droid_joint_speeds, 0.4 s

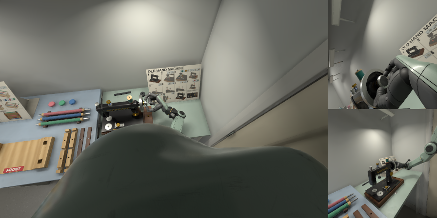R joints 39 16 42 105 -89 -50, 561 -64 203, 23 97 0, 91 -21 35, 21, tips 22 27 129, 23 83 130, 8 53 88, -14 48 79. Torso joints 821. Base. Camera 91 -24 981, 43 -17 -89, -36 -93 0

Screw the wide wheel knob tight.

[0.04, -0.28, 0.70, -0.42, 0.32, 1.07, 0.96, 0.002, 0.003, -0.001, 0.002, -0.002, 0.001, 0.000, 0.000, -0.011, 0.000, -0.002, -0.009, 0.000, 0.000, 0.000, 0.000]
